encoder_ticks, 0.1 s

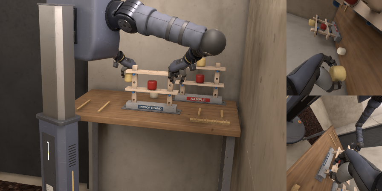R joints 41 74 -60 116 110 -48 -103, 428 -226 213, 46 21 -87, -40 91 0, 11, tips 15 29 124, 15 65 125, 7 43 74, -10 40 66, -22 39 60. L joints 40 44 -57 95 26 -47 -4, 619 231 141, 40 36 -84, -67 74 0, 48, tips 16 -12 124, 24 -75 126, 7 -75 125, -10 -41 58, -22 -41 53. Torso joints 827. Base. Camera -997 -1102 585, 77 58 -26, 61 -79 3
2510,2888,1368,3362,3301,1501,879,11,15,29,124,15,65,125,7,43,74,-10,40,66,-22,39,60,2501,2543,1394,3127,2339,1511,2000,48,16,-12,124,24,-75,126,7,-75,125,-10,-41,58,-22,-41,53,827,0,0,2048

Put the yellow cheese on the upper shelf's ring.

2510,2888,1368,3363,3301,1501,879,11,15,28,124,15,65,125,6,43,74,-10,40,66,-22,39,60,2519,2524,1395,3206,2330,1422,2019,33,15,-21,124,24,-70,125,6,-71,124,-10,-42,56,-21,-41,52,827,0,0,2048
